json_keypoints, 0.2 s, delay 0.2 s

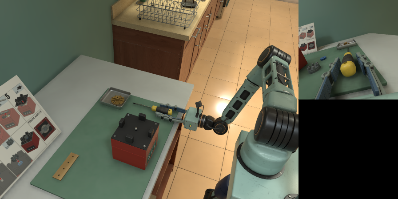R 439 -253 21, 100 0 -6, 0 -100 0, 52. Base. Camera 223 575 855, 24 -70 -67, -93 -36 5
{"arm": {"points": [319.5, -252.8, 28.3, 439.3, -216.9, 21.2, 439.3, -288.6, 21.3]}, "base": [0.0, 0.0, 0.000]}

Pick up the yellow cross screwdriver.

{"arm": {"points": [319.5, -252.3, 29.2, 439.3, -242.1, 22.2, 439.3, -262.3, 22.2]}}
